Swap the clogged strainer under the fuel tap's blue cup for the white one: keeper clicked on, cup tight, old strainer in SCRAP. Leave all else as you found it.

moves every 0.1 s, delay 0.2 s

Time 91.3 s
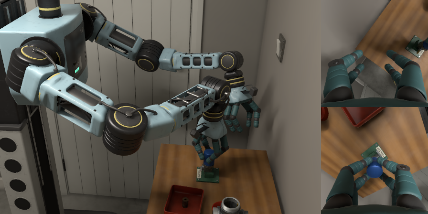C529 R535661467500600500435500576008t519488630i519512630m481514630r481488630e477606417 L568655499521589460412499452050t519533631i519467631m481467631r481533631e488614556

R499500501500565500500
R499500501500565500500
R499500500500565500500t499505498i500491497r500509497e500506505
R499499500500565500500m500493498r500508497
R499499500499565500500i500492497m500494498
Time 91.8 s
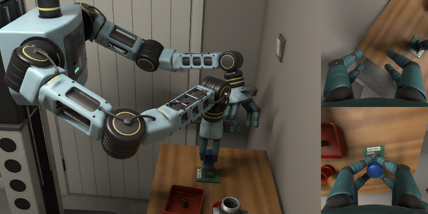C529 R535661467500600500532500595008t519489631i519513630m481514630r481488630e476610419 L568655499521589460412499452050t519533631i519467631m481467631r481533631e488614556

R499500500500566500500t500504498
R499500500500566500500r500507497
R499500500500566500500
R499500500500565500500t499505498i500490496m500492497r500509497
R499499500500565500500t499506498i500489495m500491497r500511496e498508506
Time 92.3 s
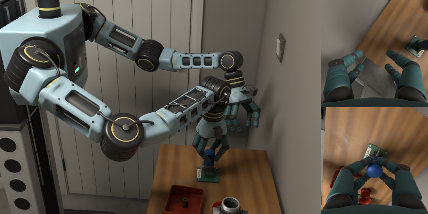C529 R535661467499600500598501521009t519488630i519513631m481514630r481488630e475614421 L568655499521589460412499452050t519533631i519467631m481467631r481533631e488614556

R499499500500565500500t499507498i500488495
R499499500499565500500m500491496
R499499500499565500500i500489495
R499499500499565500500t500506498i500490496m500492497r500510496
R499499500500566500500t500505498i500491497m500494498r500509497
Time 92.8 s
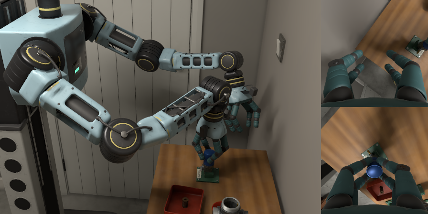C529 R535661467499600501568501427008t519488631i519512630m481513630r481488631e473618424 L568655499521589460412499452050t519533631i519467631m481467631r481533631e488614556

R499499500500566500500i500492497m500495498r500508497e497509510
R499499500499565500500t499504498i500493497r500507497
R499499500499561500500m500496498
R498499500499542500500t499503499i500494498m500496499r500506498
R498500500500521499500t500505498i500492497m500494498r500508497
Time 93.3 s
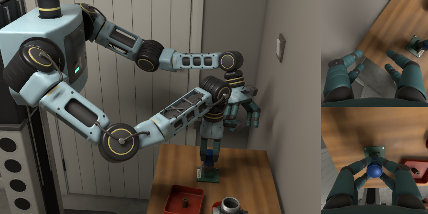C529 R535661467500600501482501402008t519488631i519512630m481514630r481487631e471623428 L568655499521589460412499452050t519533631i519467631m481467631r481533631e488614556

Rt500506498i500490496m500491497r500511496
R499499500500501500500t500507497i500489495
hold
Rt499506498i500490496m500493497r500510496
Rt500503499i500494498m500496499r500506498
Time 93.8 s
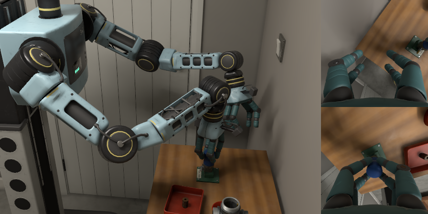C529 R535661467500600501447501415008t519488630i519512630m481513630r481488631e470625430 L568655499521589460412499452050t519533631i519467631m481467631r481533631e488614556

R499499500500499500500t500501499i500498499m500499499r500502499
R499499500500497500500t500499500i500501500m500501500r500499500
R499499500500493500500t500497500i500503500m500503500r500497500
R499499500500489500500t500495500i500505500m500505500r500495500
R499499500500483499500t500489500i500510500m500511500r500490500
R499499500500475499500t499488500i500511500m500511500r500489499
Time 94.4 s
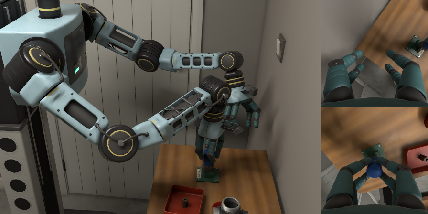C529 R535661467500600501452500412012t519486630i519515631m481515630r481485631e470625431 L568655499521589460412499452050t519533631i519467631m481467631r481533631e488614556

R498499500500460500500t499493501i500506501m500505501r500493500
R499499500500447500500t500499500i500502500r500498500e506488489
R499499500500438500500
R499499500500436500500t500501500
R499499500500435500500
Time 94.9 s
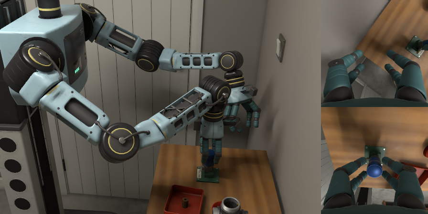C529 R535661467500600500507500400032t519476631i519524631m481524631r481476631e471623428 L568655499521589460412499452050t519533631i519467631m481467631r481533631e488614556

R499499500501435500500
R499499500501434500500
R499499500501434500500
R499499501500435500500e505487494
R499499500500435500500
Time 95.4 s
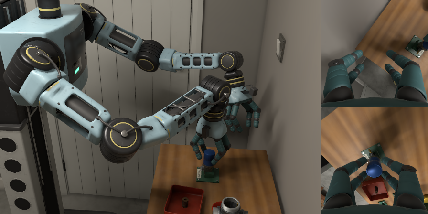C529 R535661467500600500589500455031t518476631i519523631m481524631r481476631e473618423 L568655499521589460412499452050t519533631i519467631m481467631r481533631e488614556

R499499500500435500500
R499499500500435500500
R499500500500435500500
R499499500500434500500
R499499501500434500500
